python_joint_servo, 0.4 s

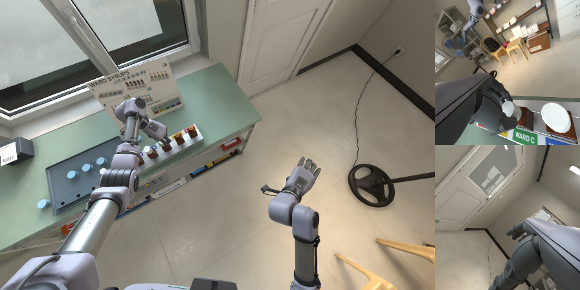R joints -26 7 135 139 58 -140, 390 -304 244, 37 -38 -85, 75 -42 52, 96, tips 15 -12 123, 26 105 124, 5 106 125, -16 106 122, -40 102 103. L joints 36 15 52 46 -104 -112, 509 321 131, 1 0 -100, 28 96 0, 27, tips 15 -25 125, 22 -68 126, 5 -67 126, -12 -43 55, -28 -40 51. Torso joints 609. Base. Camera 216 6 916, 36 4 -93, 10 -99 0
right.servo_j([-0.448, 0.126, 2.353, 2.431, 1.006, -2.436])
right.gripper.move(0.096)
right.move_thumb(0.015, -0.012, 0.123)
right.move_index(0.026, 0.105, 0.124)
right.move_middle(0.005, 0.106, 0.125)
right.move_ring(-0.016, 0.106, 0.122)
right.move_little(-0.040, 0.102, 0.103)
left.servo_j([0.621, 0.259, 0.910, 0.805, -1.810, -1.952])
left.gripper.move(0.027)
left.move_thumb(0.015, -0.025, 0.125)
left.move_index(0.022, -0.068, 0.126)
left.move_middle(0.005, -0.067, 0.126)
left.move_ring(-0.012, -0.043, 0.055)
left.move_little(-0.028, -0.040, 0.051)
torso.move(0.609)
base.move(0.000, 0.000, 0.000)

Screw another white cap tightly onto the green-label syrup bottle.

left.servo_j([0.619, 0.260, 0.919, 0.805, -1.817, -1.950])
left.gripper.move(0.033)
left.move_thumb(0.014, -0.022, 0.125)
left.move_index(0.022, -0.072, 0.126)
left.move_middle(0.005, -0.071, 0.126)
left.move_little(-0.027, -0.040, 0.051)
